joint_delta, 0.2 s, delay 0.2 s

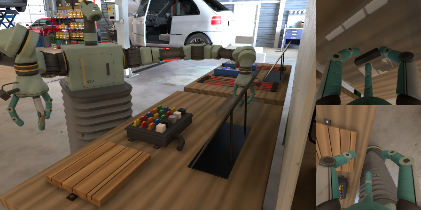R joints 117 48 -105 91 -112 122 -14, 497 -308 1041, -6 -2 -100, -97 -24 6, 70, tips 0 -43 146, 37 22 146, -37 22 146. L joints 105 71 -107 59 -119 109 -106, 456 642 922, 0 0 -100, 52 -86 0, 51, tips 0 39 147, 26 -16 146, -26 -15 146. Torso joints 304. Base. Camera 1266 -310 1334, -82 46 -34, 49 87 -1

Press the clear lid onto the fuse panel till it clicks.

R500500500500500500500501t500500500i500500500m500500500 L500500500500500500500491t500501500i494503500m506503500 B500500500
